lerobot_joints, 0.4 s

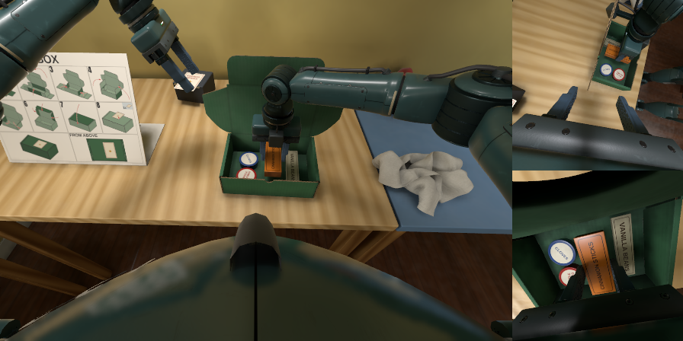R joints 83 16 -98 77 86 -78 65, 508 -47 73, 0 1 -100, -6 -100 -1, 44. L joints 85 31 -66 64 100 -92 -53, 581 149 259, -1 -47 -88, -100 -4 3, 69. Torso joints 465. Base. Head 0 52. Camera 104 0 526, 62 0 -79, 0 -100 0
{"right_j1.pos": 83.3, "right_j2.pos": 16.3, "right_j3.pos": -98.4, "right_j4.pos": 76.7, "right_j5.pos": 86.5, "right_j6.pos": -78.3, "right_j7.pos": 64.7, "right_grip.pos": 40, "left_j1.pos": 84.6, "left_j2.pos": 31.3, "left_j3.pos": -66.3, "left_j4.pos": 64.4, "left_j5.pos": 100.5, "left_j6.pos": -92.0, "left_j7.pos": -53.3, "left_grip.pos": 63, "t1.pos": 465.4, "forward.pos": 0.0, "left.pos": 0.0, "turn_left.pos": 0.0, "pan.pos": -0.1, "tilt.pos": 52.0}

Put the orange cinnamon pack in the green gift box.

{"right_j1.pos": 78.0, "right_j2.pos": 14.6, "right_j3.pos": -99.8, "right_j4.pos": 72.3, "right_j5.pos": 83.1, "right_j6.pos": -74.2, "right_j7.pos": 63.1, "right_grip.pos": 36, "left_j1.pos": 85.5, "left_j2.pos": 25.5, "left_j3.pos": -65.9, "left_j4.pos": 51.2, "left_j5.pos": 101.3, "left_j6.pos": -95.0, "left_j7.pos": -67.2, "left_grip.pos": 63, "t1.pos": 465.2, "forward.pos": -0.1, "left.pos": 0.1, "turn_left.pos": 0.0, "pan.pos": 0.0, "tilt.pos": 51.9}
